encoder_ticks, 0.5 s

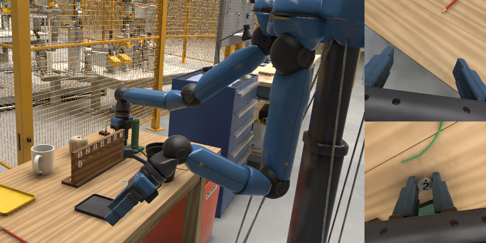R joints 18 41 47 0 -88 -161, 635 -395 14, 0 0 -100, -60 -80 0, 24. L joints 23 -6 123 0 -73 160, 500 394 123, 65 28 -71, 15 -96 -24, 94. Torso joints 708. Base. Camera 321 1268 635, 3 -96 -29, -100 -5 8
2251,2517,2585,2048,1042,218,24,2309,1982,3452,2047,1221,3873,94,708,0,0,2048

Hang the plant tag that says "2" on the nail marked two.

2229,2525,2751,2047,871,216,19,2309,1983,3451,2047,1221,3874,94,708,0,0,2048
